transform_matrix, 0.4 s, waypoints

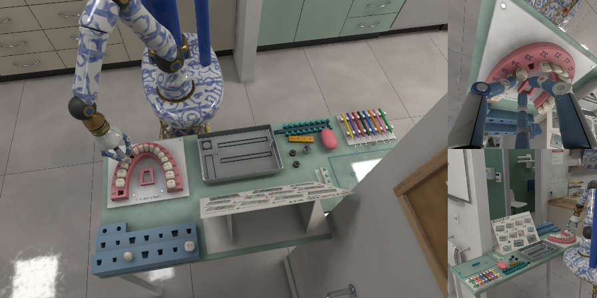R 368 -220 90, 16 19 -97, 7 98 20, 26, tips 0 -21 147, 18 11 147, -18 11 147. Base. Camera 936 14 1030, -48 11 -87, 21 98 0
matrix: -0.984 0.070 0.163 0.368 0.101 0.976 0.191 -0.220 -0.146 0.204 -0.968 0.090; gripper: 0.026; thumb: 0.000 -0.021 0.147; index: 0.018 0.011 0.147; middle: -0.018 0.011 0.147
base: 0.000 0.000 0.000

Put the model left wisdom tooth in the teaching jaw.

matrix: -0.984 0.071 0.162 0.437 0.102 0.976 0.192 -0.187 -0.144 0.205 -0.968 0.120; gripper: 0.025; thumb: 0.000 -0.020 0.147; index: 0.017 0.010 0.146
